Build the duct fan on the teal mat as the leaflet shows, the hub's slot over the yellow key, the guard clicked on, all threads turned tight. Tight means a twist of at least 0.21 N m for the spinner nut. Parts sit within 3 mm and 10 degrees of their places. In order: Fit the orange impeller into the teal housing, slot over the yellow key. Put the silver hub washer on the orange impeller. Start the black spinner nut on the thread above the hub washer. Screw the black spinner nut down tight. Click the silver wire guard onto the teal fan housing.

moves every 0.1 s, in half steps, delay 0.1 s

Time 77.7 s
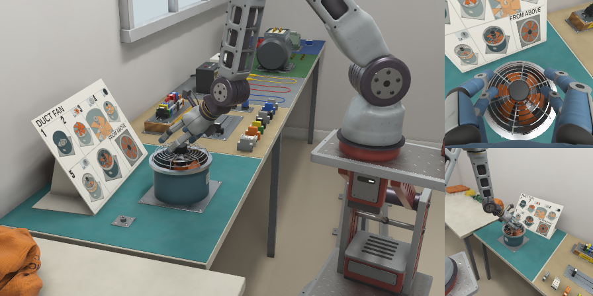C523 R471634581443571542559500581085t519450647i518551646m482551648r482449648e532498555

Rm500498499r500502499
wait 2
R500480500
R504458499
R516436498
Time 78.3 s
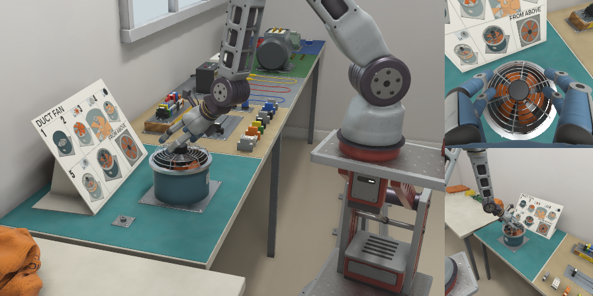C523 R471633581443571542559500581085t519450647i518551646m482551646r482449647e533498555

R530428495
R546422493
R551424489
R546438493
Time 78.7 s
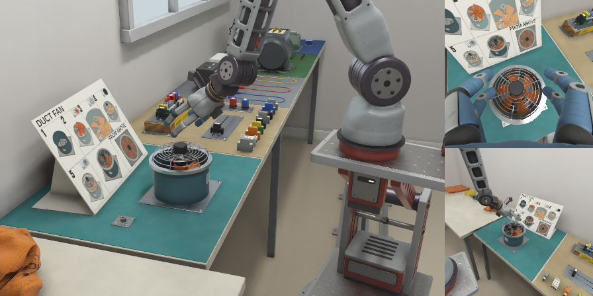C523 R476619580443571542559500581085t519450647i518551646m482551646r482449647e549487555

R532456494
R516478498
R506490499
hold
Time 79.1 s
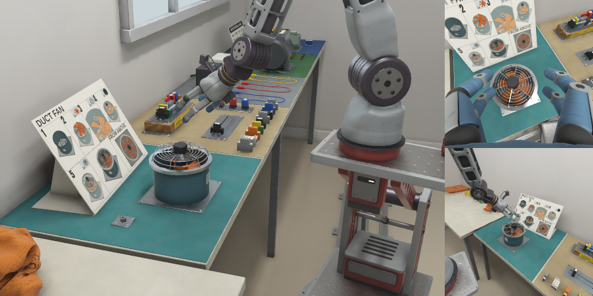C523 R483609578443571542559500581085t519450647i518551646m482551646r482449647e563481555

hold
hold
hold
hold
